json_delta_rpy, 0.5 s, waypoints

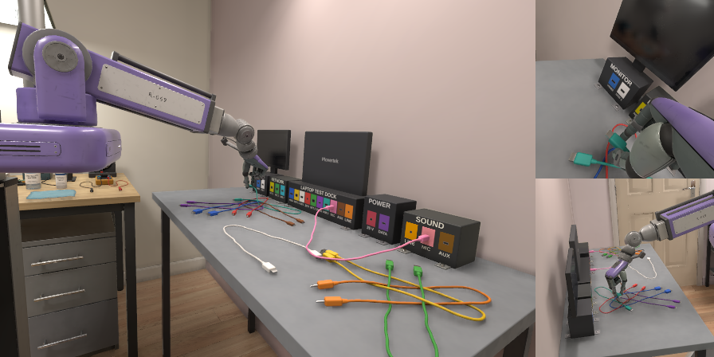R 572 265 68, -10 14 -99, 84 55 -1, 0, tips 15 37 122, 16 64 122, 7 33 70, -8 28 65, -17 31 57. Base. Camera 262 -756 248, 35 93 -14, 94 -34 5

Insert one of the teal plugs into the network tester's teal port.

{"arm": {"position": {"x": 20.2, "y": -3.1, "z": 0.0}, "rotation": {"roll": 0.1, "pitch": -0.1, "yaw": -22.6}, "thumb": {"thumb_x": 1.0, "thumb_y": 7.2, "thumb_z": -2.2}, "index": {"index_x": 0.9, "index_y": -7.3, "index_z": -1.1}, "middle": {"middle_x": 0.0, "middle_y": 0.2, "middle_z": -0.4}, "ring": {"ring_x": -0.2, "ring_y": 0.1, "ring_z": -1.4}, "little": {"little_x": 1.0, "little_y": 0.1, "little_z": 0.2}}}
